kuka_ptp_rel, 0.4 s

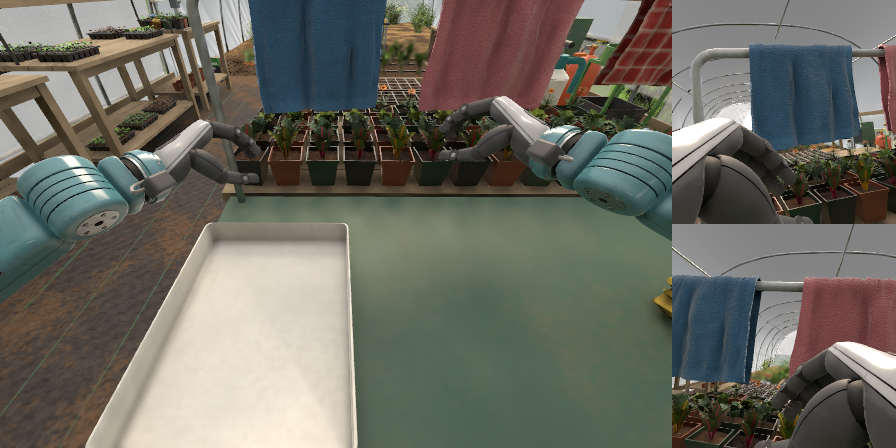R joints 80 60 -57 113 35 -33 85, 648 -183 254, 50 65 -57, 82 -16 55, 32, tips 15 23 124, 21 70 125, 4 70 125. L joints 65 51 -42 118 36 -40 74, 622 138 227, 44 -68 -59, -84 -8 -53, 32, tips 15 -23 125, 21 -70 125, 4 -71 125. Torso joints 187. Base. Head 0 40. Camera 207 0 449, 77 0 -64, 0 -100 0

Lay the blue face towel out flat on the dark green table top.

R: PTP_REL {A1 -2.53, A2 -2.66, A3 2.74, A4 -1.16, A5 -2.61, A6 -1.15, A7 5.30}
R: GRIP(31.8)
L: PTP_REL {A1 -2.26, A2 -1.06, A3 2.71, A4 -1.33, A5 -1.36, A6 0.91, A7 3.83}
L: GRIP(31.8)
